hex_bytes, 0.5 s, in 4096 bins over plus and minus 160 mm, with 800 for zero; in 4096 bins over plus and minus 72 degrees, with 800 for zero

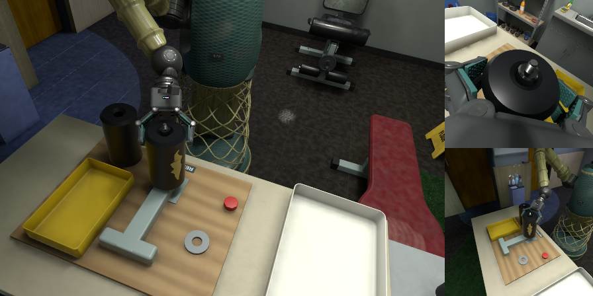R -93 572 567, 8 55 -83, -100 0 -10, 112. Camera 778, 7 71 70, 100 -9 0

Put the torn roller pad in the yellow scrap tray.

8077F87FD800800800302
